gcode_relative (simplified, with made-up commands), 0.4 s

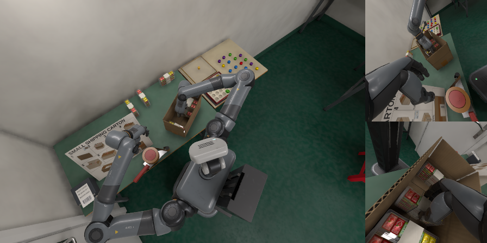R 364 -346 885, 1 -25 -97, -5 97 -25, 32, tips 17 22 124, 26 70 125, 6 71 124, -14 43 56. L 431 -7 1079, -1 9 -100, -5 99 9, 43, tips 17 -17 123, 26 -77 125, 6 -77 124, -13 -40 67. Base. Camera 79 119 1968, 21 -33 -92, -87 -49 -2

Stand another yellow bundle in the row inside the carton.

T1 G91 G1 X-0.5 Y0.2 Z-6.0 A-0.4 B0.1 C0.2 S16.9
T2 G91 G1 X0.0 Y0.0 Z0.0 A0.0 B0.0 C0.0 S43.7
